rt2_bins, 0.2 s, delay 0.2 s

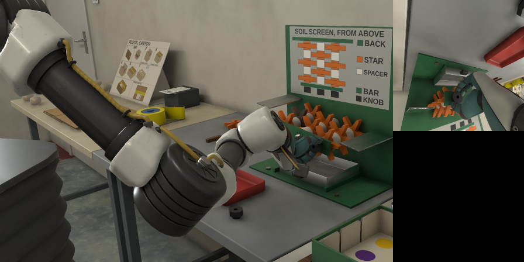R 500 -550 119, 82 -57 0, 31 44 -84, 20, tips 15 29 124, 20 66 125, 4 63 125, -10 40 62, -21 39 56. Base. Camera -494 -660 480, 89 35 -30, 34 -94 -8

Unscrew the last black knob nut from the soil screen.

0 128 128 128 87 158 125 240 128 128 128 128 128 128 128 128 128 128 128 127 128 128 127 128 128 128
